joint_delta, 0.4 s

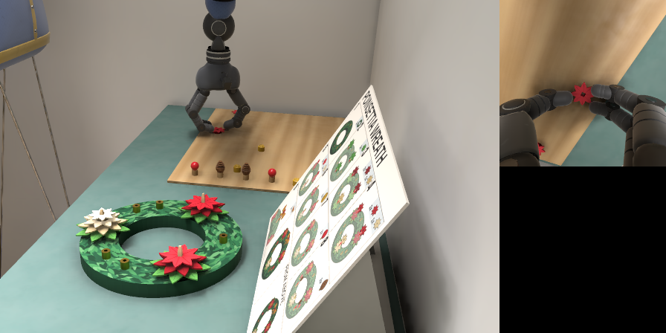R joints 94 7 -113 107 -67 -3 -13, 604 122 15, 0 0 -100, -93 -37 0, 27, tips 0 -28 158, 15 22 160, -15 22 160. Torso joints 757. Base. Camera 798 -1172 476, -7 92 -40, 99 10 3

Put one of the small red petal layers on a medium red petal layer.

R523514518522485519508496t500501500i500499500m500498499 B500500500
